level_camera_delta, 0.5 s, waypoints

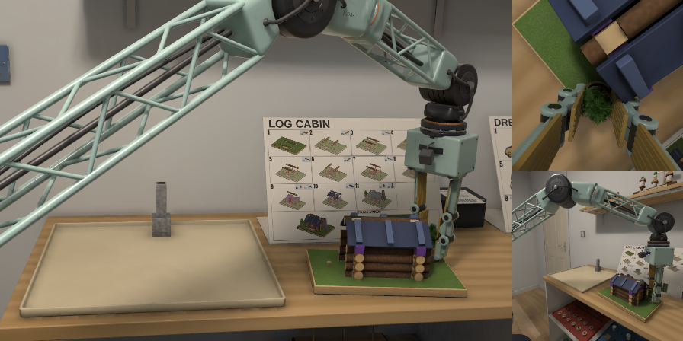R 381 484 1297, 0 100 1, -71 0 70, 35. Base. Camera 1355, 1 25 97, 100 -3 0

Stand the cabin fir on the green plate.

R500502500500500500510 B500500500
